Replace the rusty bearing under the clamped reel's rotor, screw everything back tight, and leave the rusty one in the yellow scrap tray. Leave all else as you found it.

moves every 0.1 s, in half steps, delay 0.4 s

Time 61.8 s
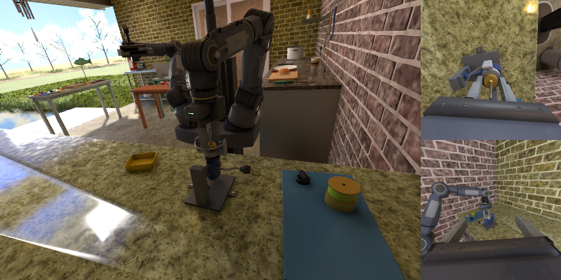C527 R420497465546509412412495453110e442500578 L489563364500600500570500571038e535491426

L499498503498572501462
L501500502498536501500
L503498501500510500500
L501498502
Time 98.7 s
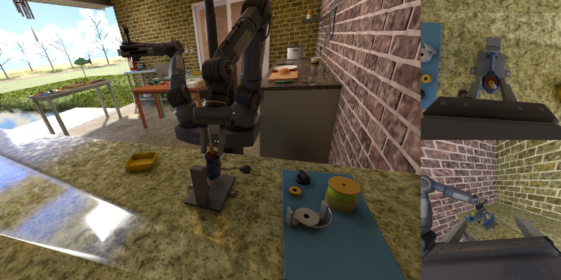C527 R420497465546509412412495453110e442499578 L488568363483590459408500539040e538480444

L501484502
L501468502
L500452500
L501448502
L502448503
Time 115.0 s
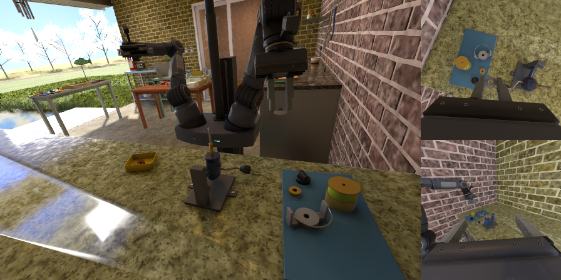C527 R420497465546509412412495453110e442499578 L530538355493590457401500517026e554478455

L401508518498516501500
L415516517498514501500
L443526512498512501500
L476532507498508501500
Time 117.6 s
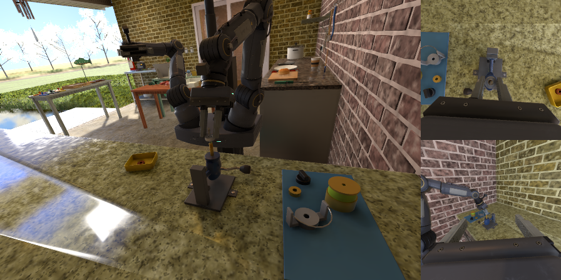C527 R420497465546509412412495453110e442499578 L488556363482589458408500539026e540478449

L502534499
L502534499
L501528502
L500522500
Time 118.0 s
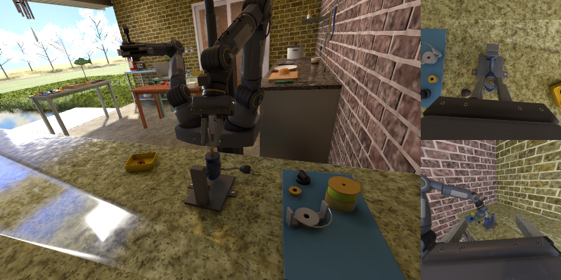C527 R420497466546509412412495453110e442499578 L488562363482589458408500539026e539479447

L502518499
L502518499
hold
hold
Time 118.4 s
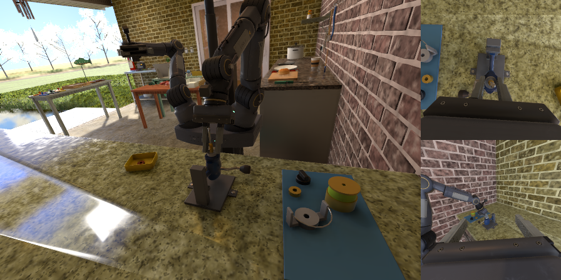C527 R420497466546509412412495453110e442499578 L488568363482589458408500539026e537479446

hold
L502522499
L502526499
hold
hold
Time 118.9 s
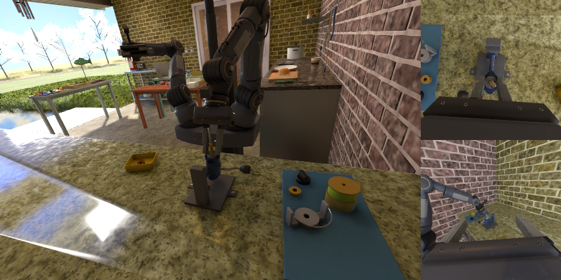C527 R420497466546509412412495453110e442499578 L488568363482589457408500539026e537479445

hold
L502514499
L503504501503500498514
L503500501
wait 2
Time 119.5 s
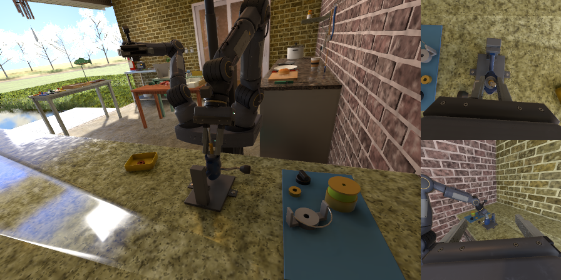C527 R420497466546509412412495453110e442499578 L488568363481588457408500539026e537479445

hold
hold
L501496502
L501480502
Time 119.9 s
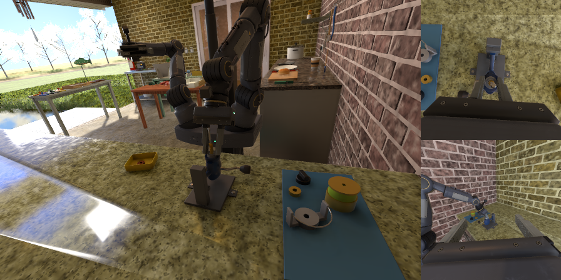C527 R420497465546509412412495453110e442500578 L488568363482589458408500539035e537480445

L500462500
L500442500
L500432500
L500426500
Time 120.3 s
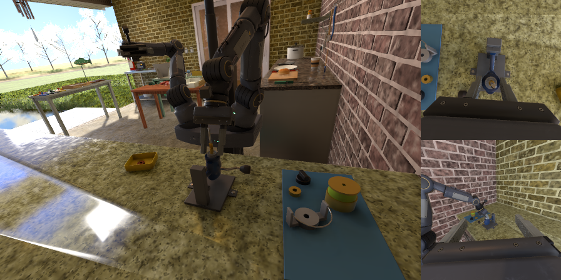C527 R420497465546509412412495453110e442499578 L488568363482589458408500539040e537479445

L503426498500500500540
L517428489500496500540
L534434475500490500540
L556460455500486500540
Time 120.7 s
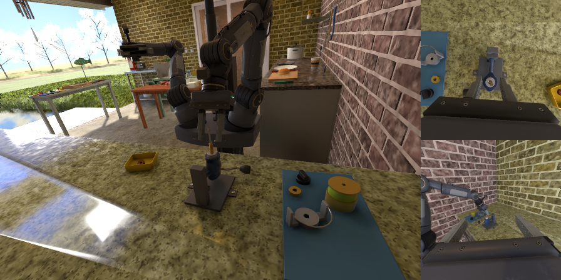C527 R420497465546509412412495453110e442499578 L488555363482589458408500539040e540478448

L576484437500486500540
L586498427497488499540
L589500425497488499540
L589502428498488501530
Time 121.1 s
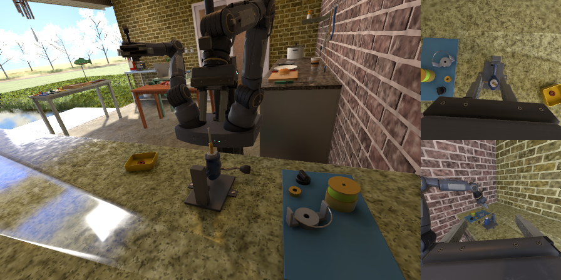C527 R420497466546509412412495453110e442499578 L493541359484589457406500535044e543478450

L587504429498488501500
L586514430497486499500
L584530431497484499500
L577550438496484501500
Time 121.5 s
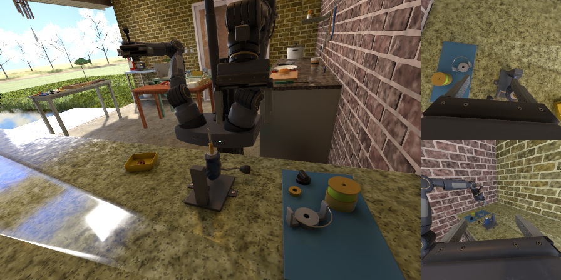C527 R420497465546509412412495453110e442499578 L511540343488589455403501526102e543480445

L563566447496484501500
L552586460496484501500
L536596471496484501500
L522600485496486501500
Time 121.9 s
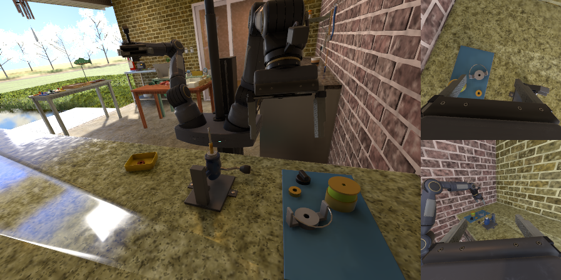C527 R420497465546509412412495453110e442499578 L529545328493588454401500516110e542485434

L511596495496488501500
L506574501497492499500
L501552502500494500500
L499524503
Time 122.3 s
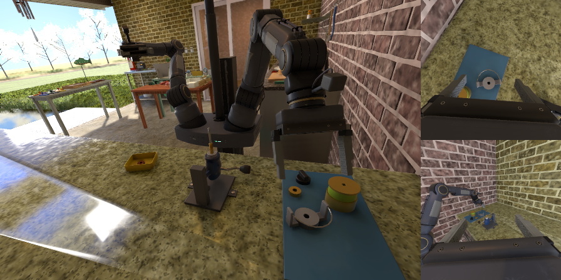C527 R420497465546509412412495453110e442499578 L539564320498587450400500504110e542491425

hold
hold
hold
hold
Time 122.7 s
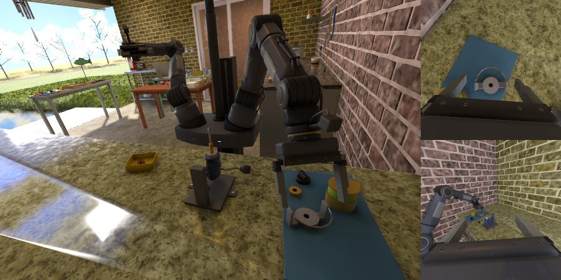C527 R420497465546509412412495453110e442499578 L539579320501586450400500499110e540495421

hold
hold
L498498501
hold
L499498503
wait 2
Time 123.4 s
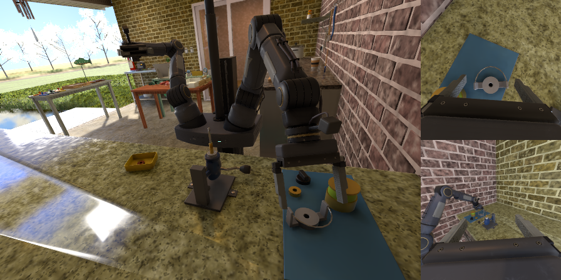C527 R420497465546509412412495453110e442499578 L539579320501586450400500499110e539495420

L501504504500494500500
L500512507500488500500
L500524510500484500500
L500534510500482500500
L500532507
L501526504
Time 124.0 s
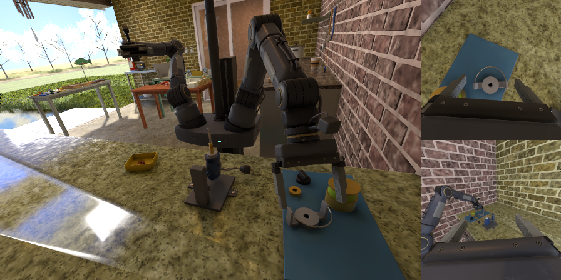C527 R420497465546509412412495453110e442499578 L539579320501586450400500497110e539495420

L502516503
hold
hold
L499496503500500500460
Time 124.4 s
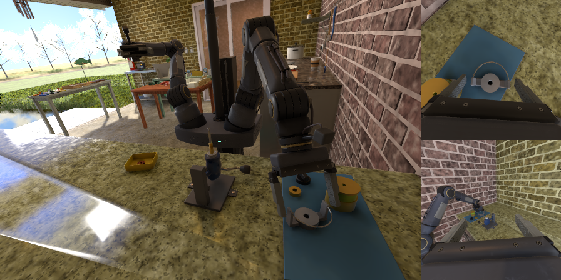C527 R420497465546509412412495453110e442499578 L539586321507586450401500487110e534496419

L501498502500500500460
L501498502498500501460
hold
hold
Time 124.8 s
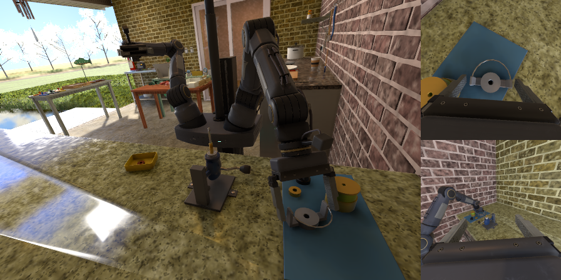C527 R420497465546509412412495453110e442499578 L539588322507586450401500487110e534497418

L501498502500500500460
L501498502500500500490
L501498502500500500490
L499498503500500500490
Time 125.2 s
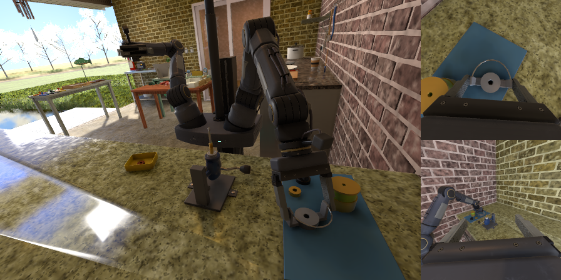C527 R420497465546509412412495453110e442499578 L539588321506586450401500487088e534497418

hold
hold
L501498502
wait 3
L501480502
L501460502
L499434503500504500500
L499416503502510499500e511476527
L499398503502514499500
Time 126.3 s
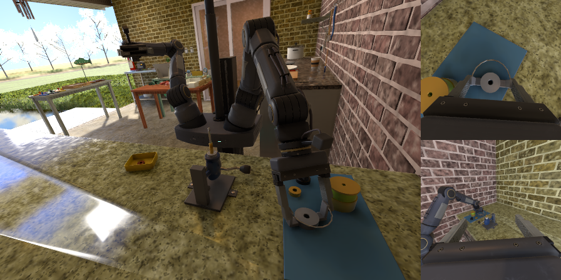C527 R420497465546509412412495453110e442499578 L539588321506586450401500487086e534497418

L497390502502514499500
L491394508500514500500
L482396517501516502500
L470402527501516502500
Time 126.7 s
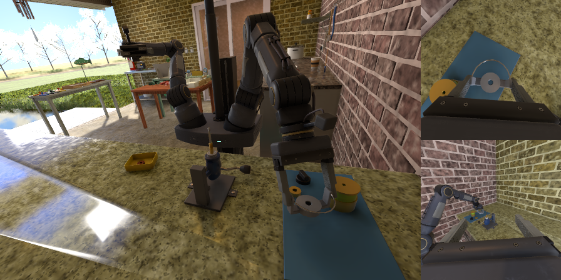C527 R420497465546509412412495453110e442499578 L539576322505586450401500490086e536493423

L455408537500518500500
L442424549500518500500
L431442559500518500500
L424464566500518500500
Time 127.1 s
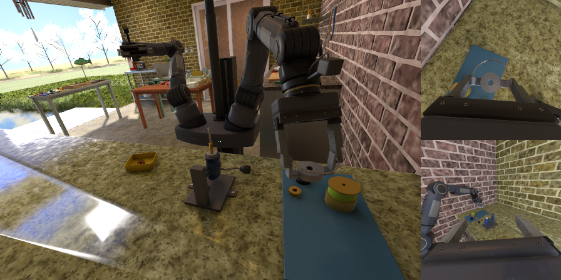C527 R420497465546509412412495453110e442499578 L537553323500587450400500501086e540488429

L417476570500516500500
L418488572500514500500
L418496572500514500500
L417500570500514500500
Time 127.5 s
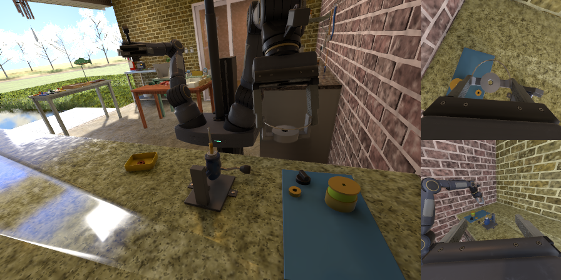C527 R420497465546509412412495453110e442499578 L525537332493587451401500514086e541483439

L417500570500514500500
L422508567500514500500
L431516559498514501500
L456528539499510503500
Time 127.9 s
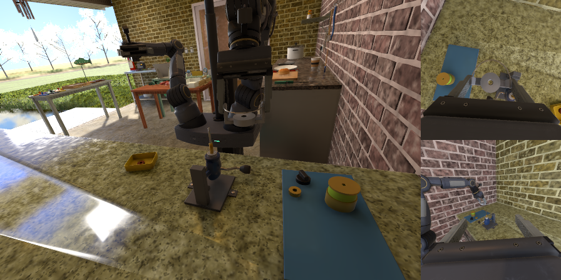C527 R420497465546509412412495453110e442499578 L507534347488587452403500525086e543479448

L481532518501508502500
L498522504500504500500
hold
L501500502
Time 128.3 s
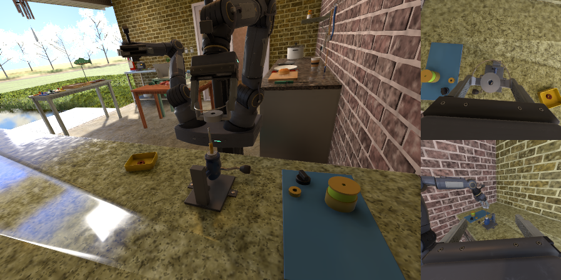C527 R420497465546509412412495453110e442499578 L491536361483586452406501535086e544477453

hold
L501502502
L503516501
L503530501
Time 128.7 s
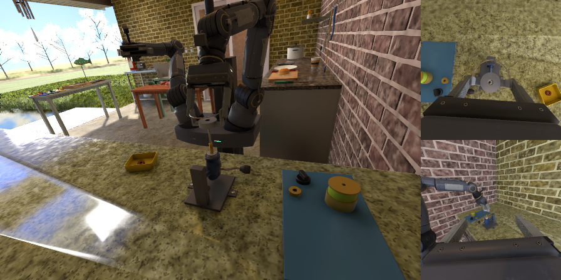C527 R420497465546509412412495453110e442499578 L488540363481586453407500538086e544477453

L503542501
L501546502
L501542502
L500534500
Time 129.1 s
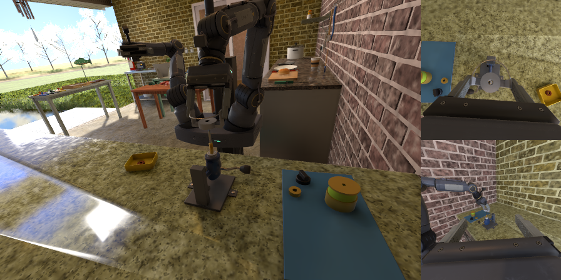C527 R420497465546509412412495453110e442499578 L488542363481586453407500538086e544477453

L502530499
L501530502
L501532502
L501530502
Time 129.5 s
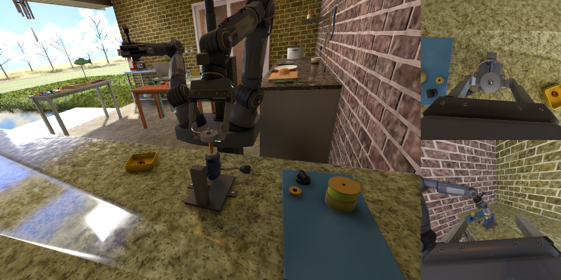C527 R420497465546509412412495453110e442499578 L488551363481586453407500538086e543477452

L501524502
L501518502
L501510502
hold
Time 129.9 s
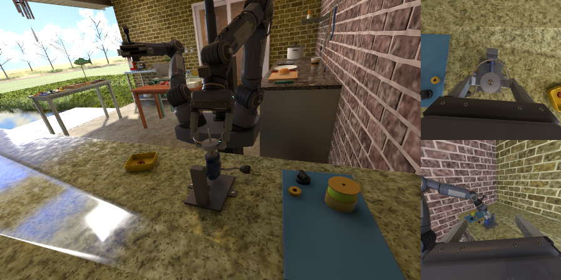C527 R420497465546509412412495453110e442499578 L488558363481586453407500538086e541478450

hold
L501502502
L501500502502500499519
hold
